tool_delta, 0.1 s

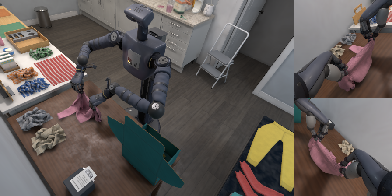R -379 917 922, 8 98 -20, -28 -17 -94, 0, tips 15 39 124, 22 51 126, 8 52 127, -13 47 121, -28 49 109. L -261 926 800, -20 98 7, 92 17 37, 0, tips 15 -36 125, 22 -50 126, 3 -48 126, -13 -47 121, -28 -49 109. Base. Camera 1057, 8 71 70, 99 -11 0

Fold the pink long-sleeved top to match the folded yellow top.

R508476517498500498500t506541476i496474487m496486492r500500500l500500500 L507522517502500502500t507457475i496526487m502512493r500500500l500500500 B500500500
